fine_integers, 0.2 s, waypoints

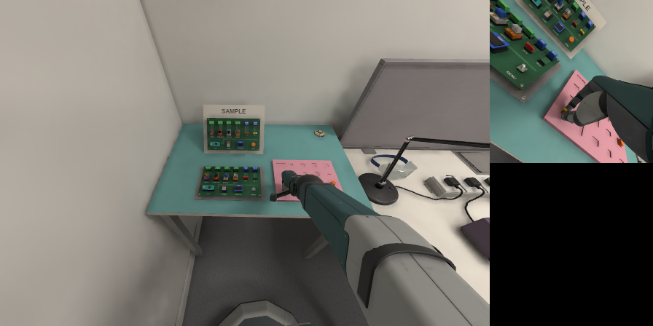R 145 582 28, 3 2 -100, 13 99 2, 0, tips 15 38 125, 16 55 126, 6 44 73. Base. Head 83 49. Camera -51 250 605, 7 65 -76, 99 -11 0
14466,58166,2779,2106,31072,333,0,1505,3837,12482,1610,5517,12570,645,4383,7342,0,0,0,14561,8612

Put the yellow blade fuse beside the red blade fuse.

14464,58184,3014,2104,31074,337,0,1592,4717,12193,1704,4809,12298,644,4378,7101,7,1,-2,14578,8615
